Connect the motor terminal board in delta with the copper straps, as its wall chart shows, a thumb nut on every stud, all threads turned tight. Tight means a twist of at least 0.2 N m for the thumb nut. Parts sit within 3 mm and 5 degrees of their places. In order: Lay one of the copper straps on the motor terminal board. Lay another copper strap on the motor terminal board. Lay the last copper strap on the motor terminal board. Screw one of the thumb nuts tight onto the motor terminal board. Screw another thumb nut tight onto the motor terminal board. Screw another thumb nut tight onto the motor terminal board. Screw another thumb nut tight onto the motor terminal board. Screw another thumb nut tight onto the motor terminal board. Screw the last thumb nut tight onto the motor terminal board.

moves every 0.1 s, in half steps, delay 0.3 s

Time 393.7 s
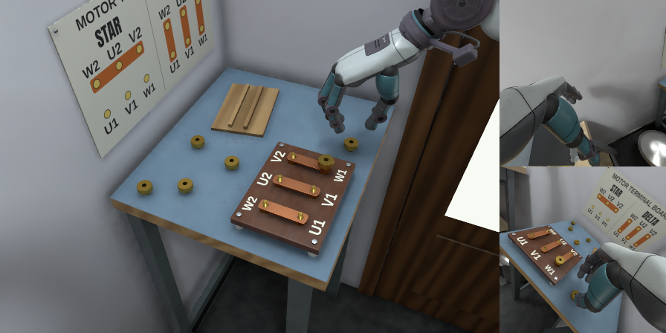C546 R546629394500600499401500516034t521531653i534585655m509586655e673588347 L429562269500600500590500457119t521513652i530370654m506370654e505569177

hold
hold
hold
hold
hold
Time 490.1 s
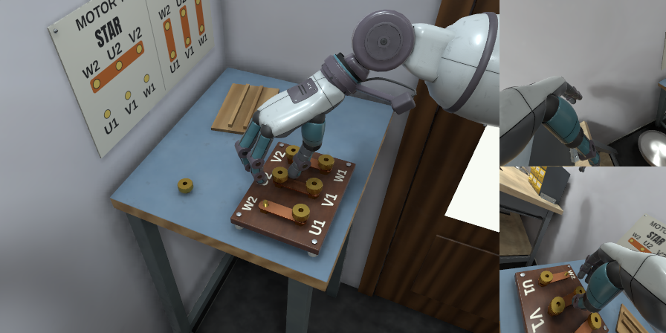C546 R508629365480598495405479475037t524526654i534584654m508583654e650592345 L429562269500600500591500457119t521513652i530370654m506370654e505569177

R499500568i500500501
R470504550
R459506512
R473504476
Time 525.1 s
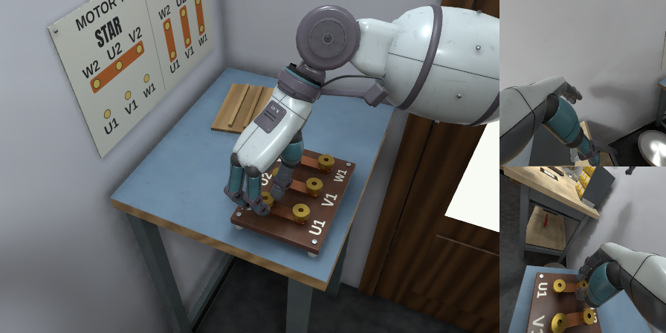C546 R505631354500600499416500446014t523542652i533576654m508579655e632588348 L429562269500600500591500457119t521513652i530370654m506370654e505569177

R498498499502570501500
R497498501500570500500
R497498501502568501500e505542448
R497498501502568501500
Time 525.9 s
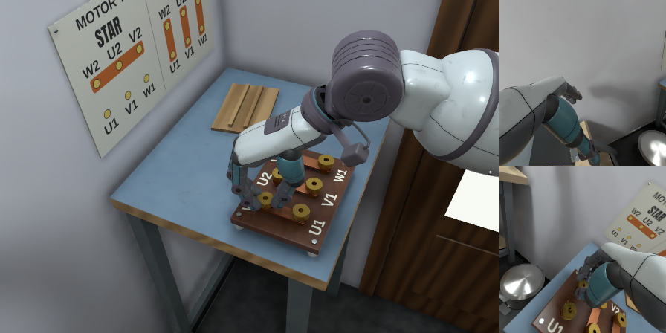C546 R504631354500600499406500534014t523541653i534575653m508578654e639602332 L429562269500600500591500457119t521513652i530370654m506370654e505569177

R498498503501570498500
R498498503501570498500
R500498504504568498500
R501498503502554497500
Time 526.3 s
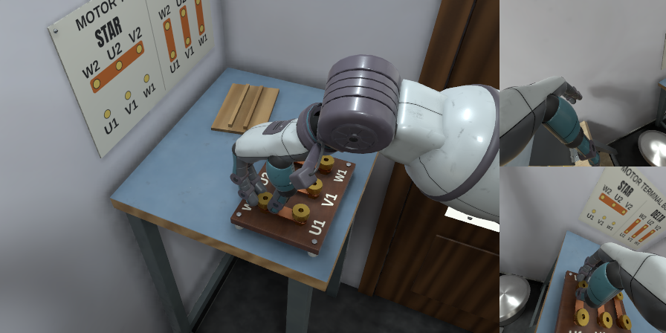C546 R504631353500600498433501574015t521541653i534574653m509578655e631609318 L429562269500600500591500458119t521513652i530370654m506370654e505569177

R502498504502530497500
hold
hold
R504498505501520498500
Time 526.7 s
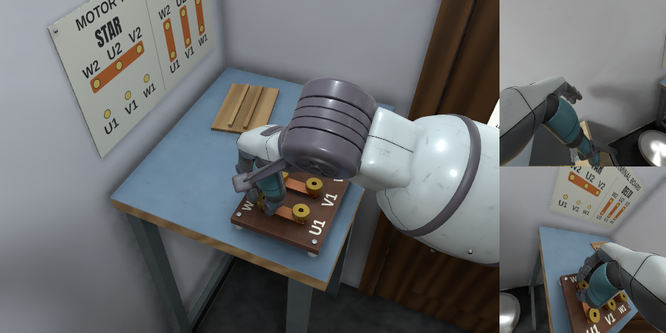C546 R503631353500600499464501593015t518541652i533573653m509579655e621611308 L429562269500600500591500458119t521513652i530370654m506370654e505569177

R504498505500538500500t505532487i498490496e469492497
R504498505500550500500e463486505
R504498505499550497500
R504498505499546497500t508532487m499481491
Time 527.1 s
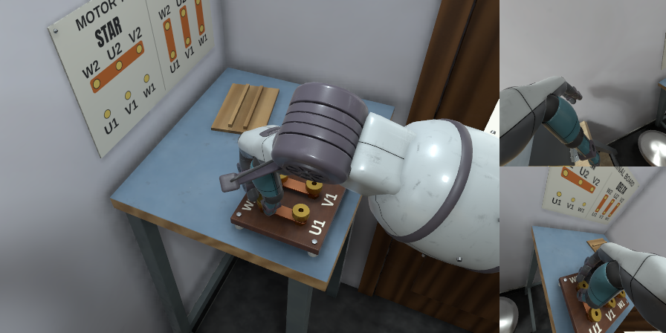C546 R503631353499600500476500597015t517541652i534573653m509580655e618611306 L429562269500600500591500457119t521513652i530370654m506370654e505569177

R504498505499540497500
R505498503499526497500
Rt511533487i498492497
hold
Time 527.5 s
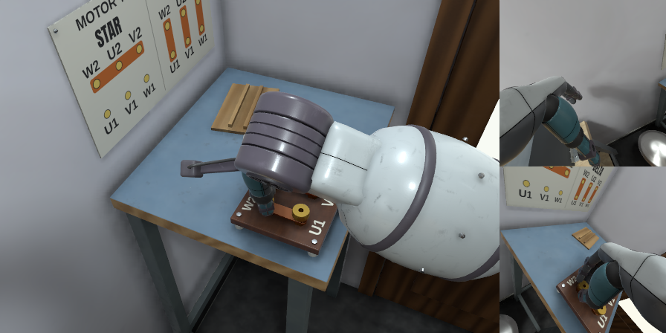C546 R503630354499600500507500600015t515540652i534572653m511580655e609609303 L429562269500600500591500457119t521513652i530370654m506370654e505569177

hold
R506500502500514500500
R506500502500528500500
R506500502499536497500e463490488
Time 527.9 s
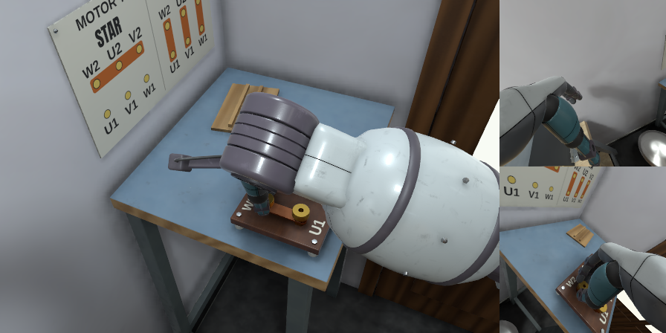C546 R502630354500600500512500599015t519540652i533572653m511580655e607608302 L429562269500600500591500457119t521513652i530370654m506370654e505569177

R506500502499534497500t509533487m497480490
R506500502499522497500
hold
hold
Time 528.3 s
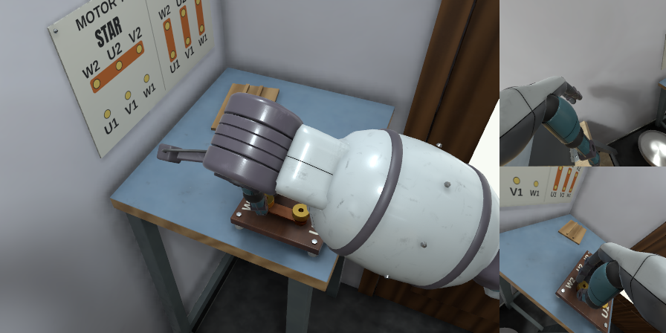C546 R502630354499600500532500595014t518541652i534572653m510579655e601607299 L429562269500600500591500458119t521513652i530370654m506370654e505569177

hold
R506500502t511533487m499481492
R506500502498498499500
R506500502498488499500
R506500502498482499500t506517495i499496499m499490496
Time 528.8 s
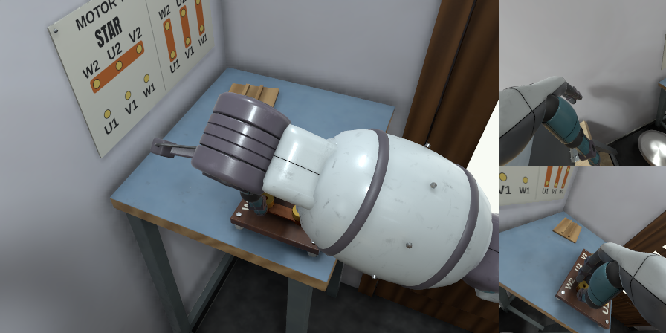C546 R502630354500600500535500594014t518541652i534572653m509579654e600607299 L429562269500600500591500457119t521513652i530370654m506370654e505569177

R506500502501482498500t499500500i500499500m499500500
R506500502501486498500i500500499m500501500
R504500500498490499500t499500500i500501500
R504490500t499501499m501502500
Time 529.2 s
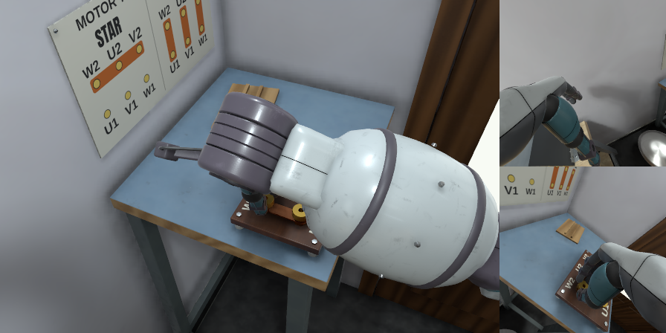C546 R503630354500600500527500596015t519540653i534572653m509579654e603608300 L429562269500600500591500457119t521513652i530370654m506370654e505569177

R503468499t499501499i500501500m500502500
R506440499t499500499i499503500m500504500
R511414502t501493500i500508501m500507500e487484525
R525402509t502490500i500513501m500509500e490486522
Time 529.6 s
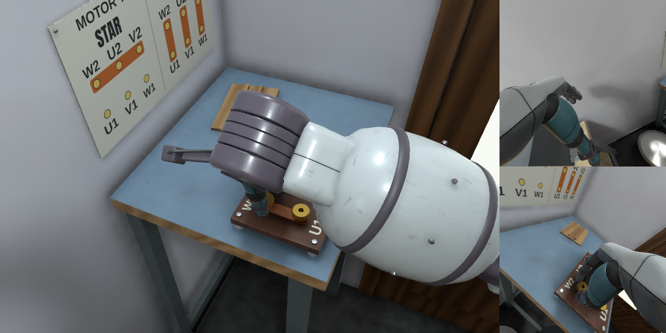C546 R503629354500600500522500598020t518536653i534574653m509580654e604608302 L429562269500600500590500457119t521513652i530370654m506370654e505569177

R544402516t503488501i500514501m500510500e486498484
R564416522t502489501i500514501m500511500e482510446
R575426524t501489500i500513500m500511500e482514436
R569436523t501489500i500512500m500511500e485508450
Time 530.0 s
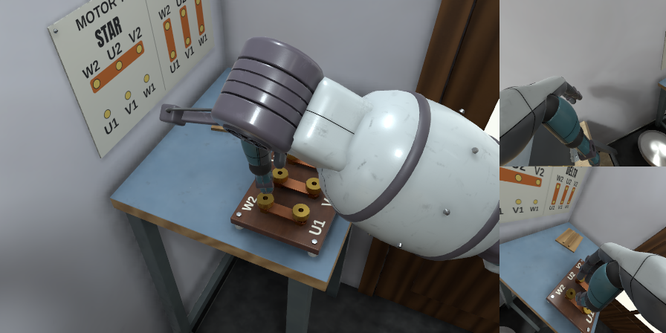C546 R507611356499600500521500598037t519530653i534585654m509589654e602606303 L429562269500600500591500457119t521513652i530370654m506370654e505569177

R552452519m500507500e485502467
R532472513t500495500m500503500e490500482
R513490506t500498500m500499500e495500492
Rm500499500
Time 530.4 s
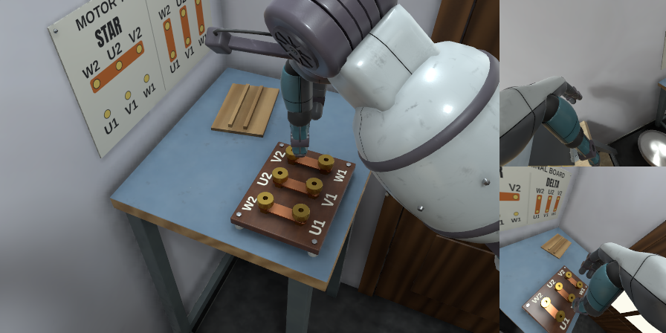C546 R520596360499600499521501598066t521516653i534601654m509603654e599607293 L429562269500600500591500457119t521513652i530370654m506370654e505569177

R498498499
hold
hold
hold
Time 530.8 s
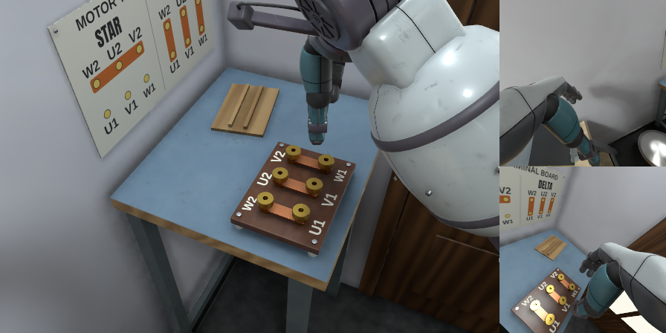C546 R523594362500600499521501598070t521513653i534603654m509604654e598607292 L429562269500600500591500457119t521513652i530370654m506370654e505569177

hold
hold
hold
hold
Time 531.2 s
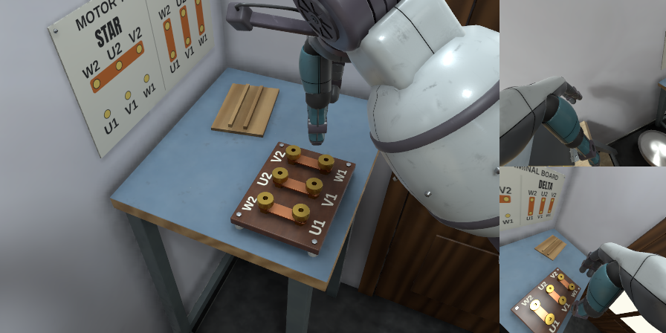C546 R523594362500600499521501598070t521513653i534603654m509604654e598607292 L429562269500600500591500457119t521513652i530370654m506370654e505569177

hold
hold
hold
hold
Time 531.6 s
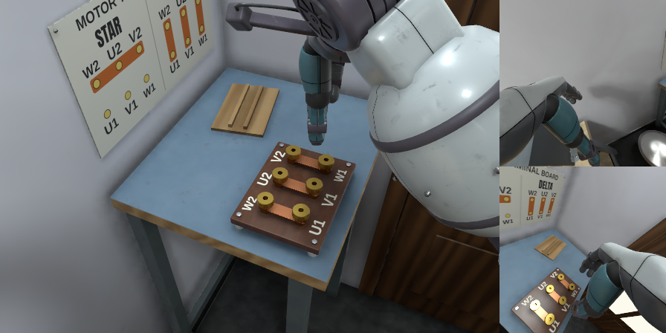C546 R523594361500600499521501598070t521513653i534603654m509604654e598607292 L429562269500600500591500457119t521513652i530370654m506370654e505569177

done
